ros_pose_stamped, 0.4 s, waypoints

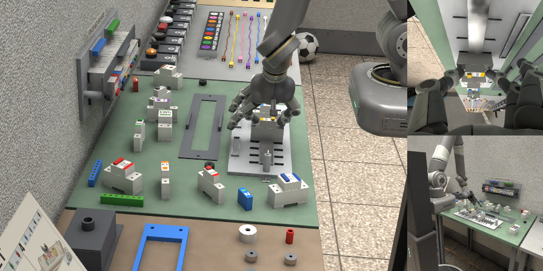R 363 -67 85, 1 -44 -90, 100 1 1, 48, tips 0 -37 175, 30 98 175, 0 34 177, -30 97 175. Camera 418 1530 837, 7 -89 -45, -100 -9 4
pose: {position: {x: 0.3628, y: -0.0671, z: 0.0847}, orientation: {x: 0.687, y: 0.690, z: -0.156, w: 0.165}}
gripper: {position: 0.0476}
thumb: {thumb_x: 0.0000, thumb_y: -0.0366, thumb_z: 0.1752}
index: {index_x: 0.0303, index_y: 0.0975, index_z: 0.1748}
middle: {middle_x: 0.0000, middle_y: 0.0342, middle_z: 0.1772}
ring: {ring_x: -0.0303, ring_y: 0.0973, ring_z: 0.1751}

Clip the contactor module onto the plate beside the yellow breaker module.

pose: {position: {x: 0.3642, y: -0.0654, z: 0.1023}, orientation: {x: 0.687, y: 0.690, z: -0.158, w: 0.165}}
gripper: {position: 0.0567}
thumb: {thumb_x: 0.0000, thumb_y: -0.0426, thumb_z: 0.1763}
index: {index_x: 0.0303, index_y: 0.1233, index_z: 0.1576}
middle: {middle_x: 0.0000, middle_y: 0.0394, middle_z: 0.1784}
ring: {ring_x: -0.0303, ring_y: 0.1238, ring_z: 0.1583}
